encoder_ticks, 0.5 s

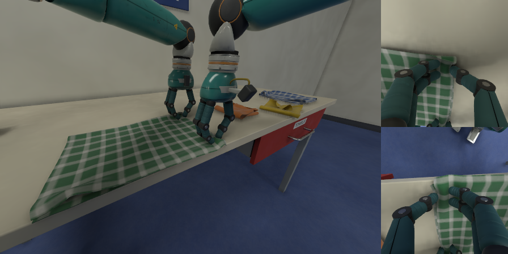R joints 108 48 -89 101 -88 72 135, 473 -58 818, -1 4 -100, -53 85 4, 18, tips 0 -20 145, 12 15 146, -12 15 147. L joints 109 21 -84 41 -85 84 -17, 629 36 818, -3 6 -100, 52 -85 -6, 16, tips 0 18 145, 12 -16 146, -12 -14 146. Torso joints 414. Base. Head 0 26. Camera 192 0 976, 90 0 -44, 0 -100 0
3275,2591,1040,3200,1044,2872,3579,18,0,-20,145,12,15,146,-12,15,147,3287,2292,1088,2512,1076,3004,1858,16,0,18,145,12,-16,146,-12,-14,146,414,0,0,2048,2048,2342

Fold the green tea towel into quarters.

3274,2581,1040,3202,1043,2870,3590,0,0,-12,145,12,7,146,-12,6,147,3283,2315,1086,2549,1074,3002,1873,2,0,11,145,12,-9,147,-12,-6,147,414,0,0,2048,2048,2342
